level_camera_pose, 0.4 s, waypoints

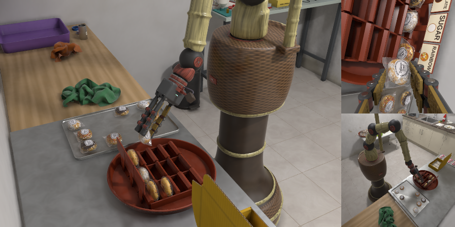R -84 673 971, -54 72 -44, -48 -69 -54, 44. Base. Camera 778, -1 53 85, 100 1 0
R479668493446572456452431446044 B500500500

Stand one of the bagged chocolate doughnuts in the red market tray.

R485666471452572450524456414044
